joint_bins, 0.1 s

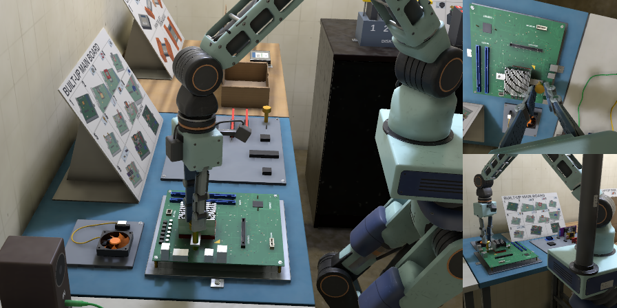R joints -40 37 -7 92 6 50 1, 474 305 99, 1 1 -100, -49 87 1, 23. Torso joints 337. Base. Camera 344 1208 727, 7 -88 -48, -100 -9 3

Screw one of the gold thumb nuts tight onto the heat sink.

125 128 123 129 134 127 150 33 128 128 128 128
